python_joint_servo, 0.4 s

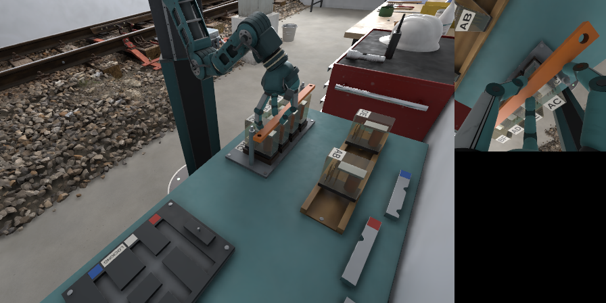R joints -33 23 106 16 -89 162, 451 279 209, 1 3 -100, -56 -83 -3, 56, tips 0 -14 156, 54 31 152, -28 16 154. Torso joints 787. Base. Camera 1000 89 589, -75 5 -66, 12 99 -6
arm.servo_j([-0.573, 0.404, 1.843, 0.275, -1.562, 2.832])
arm.gripper.move(0.056)
arm.move_thumb(0.000, -0.014, 0.156)
arm.move_index(0.054, 0.031, 0.152)
arm.move_middle(-0.028, 0.016, 0.154)
torso.move(0.787)
base.move(0.000, 0.000, 0.000)

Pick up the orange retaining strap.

arm.servo_j([-0.687, 0.266, 2.099, 0.192, -1.656, 2.957])
arm.gripper.move(0.041)
arm.move_thumb(0.000, 0.014, 0.140)
arm.move_index(0.057, 0.033, 0.152)
arm.move_middle(-0.015, 0.009, 0.151)
